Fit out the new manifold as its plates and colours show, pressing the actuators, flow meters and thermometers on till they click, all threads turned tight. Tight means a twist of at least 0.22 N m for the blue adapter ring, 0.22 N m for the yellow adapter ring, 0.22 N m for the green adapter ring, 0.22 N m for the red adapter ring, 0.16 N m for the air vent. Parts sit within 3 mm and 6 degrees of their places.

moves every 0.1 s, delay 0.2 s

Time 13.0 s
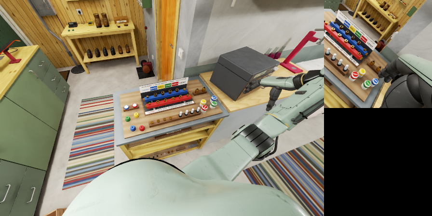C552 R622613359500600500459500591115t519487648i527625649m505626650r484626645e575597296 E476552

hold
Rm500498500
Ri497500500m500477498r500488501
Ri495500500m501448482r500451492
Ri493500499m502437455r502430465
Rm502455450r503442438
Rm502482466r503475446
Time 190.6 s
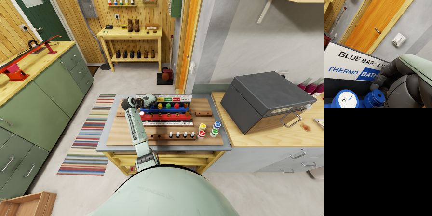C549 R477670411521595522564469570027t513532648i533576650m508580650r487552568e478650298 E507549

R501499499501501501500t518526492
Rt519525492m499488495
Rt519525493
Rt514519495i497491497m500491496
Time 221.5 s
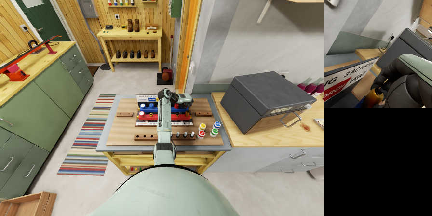C549 R545669411530595510590469529018t510536647i531577650m507570648r487552567e500645309 E507549

R500490500t502495500i500504500m500505500r500500501
R500484500t506491501i500509500m500513501r500498505
R500484500t508492501i500506500m501513502r500498506
R500485500499499500500t506497501i500502500m501507502r500499506
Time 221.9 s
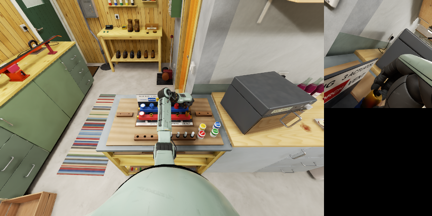C549 R545666411530595510590469529025t512532647i531580650m507574648r487552568e500644309 E507549

R500487497498493501500r500499506
R500489493498485501500t501502500r500499506
R501490488498477501500r500499504
R501490486497471502500r500499502
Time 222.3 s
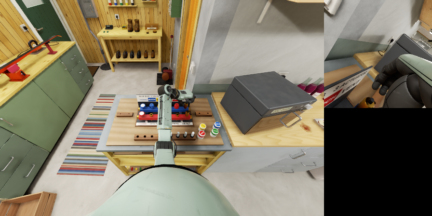C549 R545660410528595510588470537037t519527649i531584650m508584650r487550576e501646307 E507549

R502492485496468502500
R502494486497467502500
R501495487497467502500
R500496487497467502500
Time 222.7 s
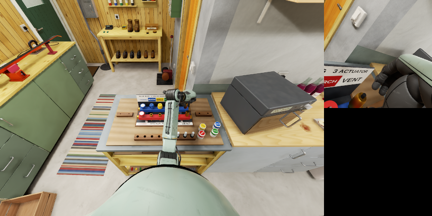C549 R545656404520597516564475572036t519528648i531584650m508583650r487548579e507653296 E507549

R501500487497468503500
R502504487496468503500
R502508486496467503500
R502511487496466503500
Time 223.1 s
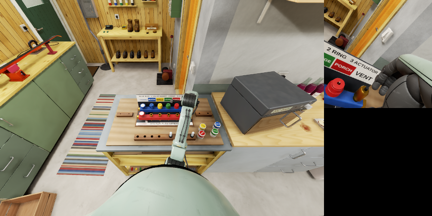C549 R545655399509598518522480595036t519528648i531584650m508583650r487548579e515654292 E507549

R502512489496470503500
R501511491497476502500
R500515494498486502500
R500520498499495501500
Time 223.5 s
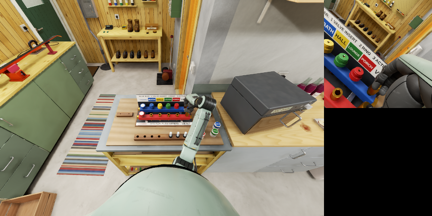C549 R545659393498599515477485596036t519528648i531584650m508583650r487548579e523651292 E507549

R500520499
R500515500
R500509500
hold
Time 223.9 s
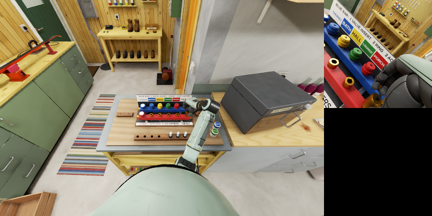C549 R545667392496599513469486594036t519528648i531584650m508583650r487548579e523652290 E507549

hold
hold
R500500500500502500500t500502500i500497500m500497500
R501500500500504500500t500505500i500494500m500493500
